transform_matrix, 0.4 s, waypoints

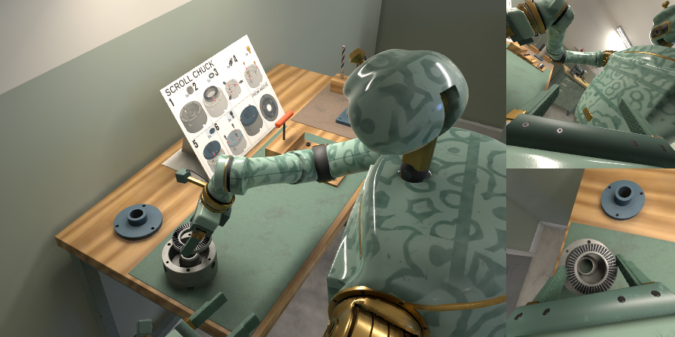R 502 -86 100, 48 13 -87, 28 -96 1, 89. L 301 109 175, -41 -89 21, -75 46 47, 110. Base. Camera 51 568 897, 32 -72 -62, -92 -39 -2
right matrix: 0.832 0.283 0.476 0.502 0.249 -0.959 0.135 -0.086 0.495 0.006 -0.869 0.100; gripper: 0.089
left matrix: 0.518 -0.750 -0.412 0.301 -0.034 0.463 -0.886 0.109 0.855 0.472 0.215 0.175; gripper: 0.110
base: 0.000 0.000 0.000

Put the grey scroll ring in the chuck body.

right matrix: 0.830 0.283 0.480 0.505 0.247 -0.959 0.139 -0.069 0.499 0.003 -0.866 0.090; gripper: 0.079
left matrix: 0.518 -0.750 -0.412 0.300 -0.034 0.463 -0.886 0.109 0.855 0.473 0.214 0.175
